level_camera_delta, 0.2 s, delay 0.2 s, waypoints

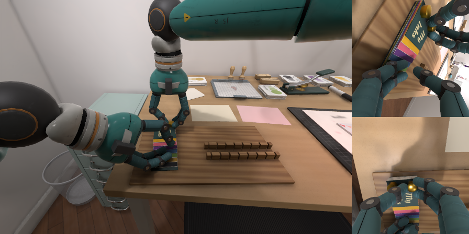R -16 242 328, 0 100 0, 100 0 3, 7, tips 0 -12 145, 12 12 146, -12 12 146. L -22 243 229, 65 65 40, 49 -76 43, 8, tips 0 13 145, 12 -12 147, -12 -12 147. Base. Head -1 35. Camera 286, 0 57 82, 100 0 0

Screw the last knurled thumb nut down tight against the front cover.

R500500502501611499493t500508496i500492497m500495498 L499503500500500500503t500500500i500495501m500499500 B499500500 E497497
